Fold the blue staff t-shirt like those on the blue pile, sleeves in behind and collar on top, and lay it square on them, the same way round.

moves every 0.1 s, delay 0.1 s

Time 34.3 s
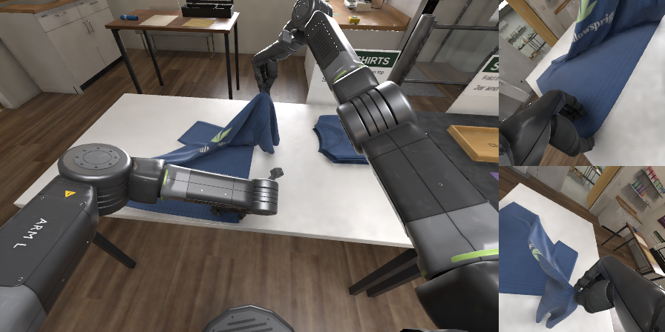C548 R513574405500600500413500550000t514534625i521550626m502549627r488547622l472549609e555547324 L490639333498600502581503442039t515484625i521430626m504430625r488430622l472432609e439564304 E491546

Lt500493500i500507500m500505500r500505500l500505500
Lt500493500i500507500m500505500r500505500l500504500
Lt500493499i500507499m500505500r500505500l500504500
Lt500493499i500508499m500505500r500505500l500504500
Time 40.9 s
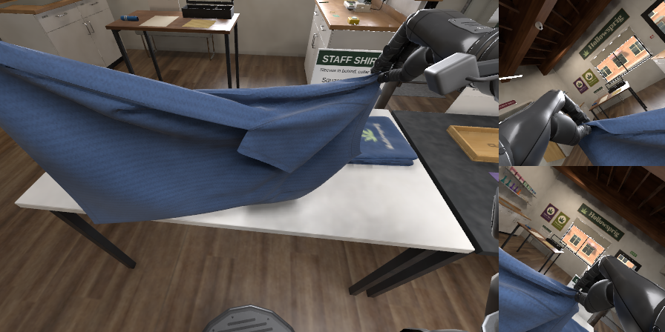C548 R558533341490576564488436575000t512535624i521550626m501551627r488547622l472549609e619571293 L415511317488570570512571431000t516464625i522450626m505449626r487453621l472451609e367532224 E491546

hold
hold
R500499501 L501500501
R500500502
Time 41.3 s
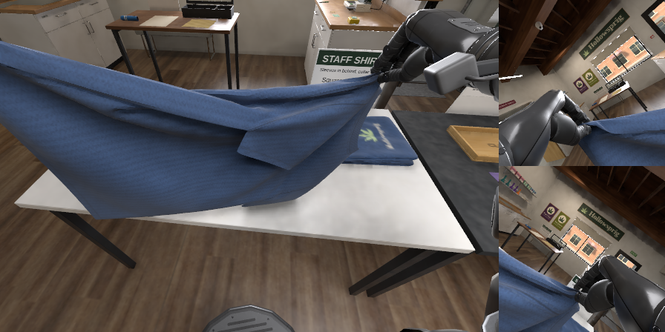C548 R558533341490577563487436576000t512535624i521550626m501551627r488547622l472549609e619571293 L415512317488570570512571431000t516464625i522450626m505449626r487453621l472451609e367532224 E491546

L501500501
hold
hold
hold
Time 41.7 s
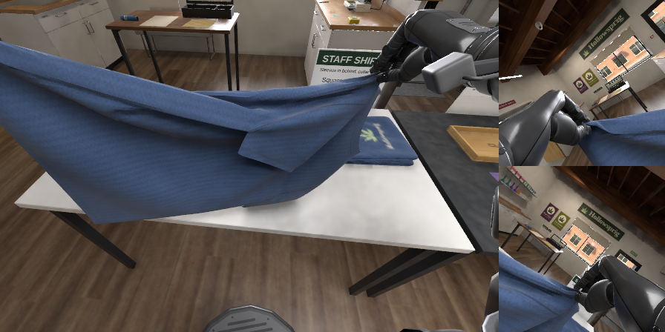C548 R558533341490577563487436576000t512535624i521550626m501551627r488547622l472549609e619571293 L416512317488570570512571431000t516464625i522450626m505449626r487453621l472451609e367532225 E491546

hold
hold
hold
hold
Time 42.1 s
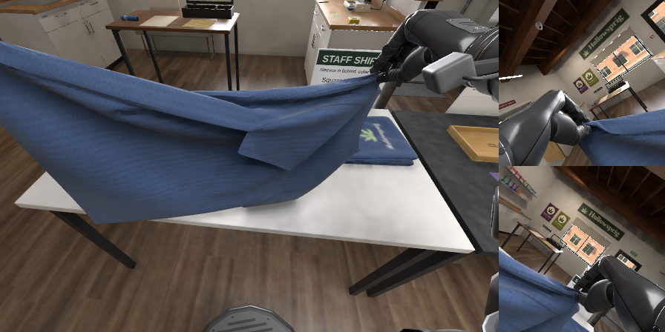C548 R558533341490577563487436576000t512535624i521550626m501551627r488547622l472549609e619571293 L416512317488570570512571431000t516464625i522450626m505449626r487453621l472451609e367532225 E491546

hold
hold
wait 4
R503499501 L497499500
R506499501 L493499499
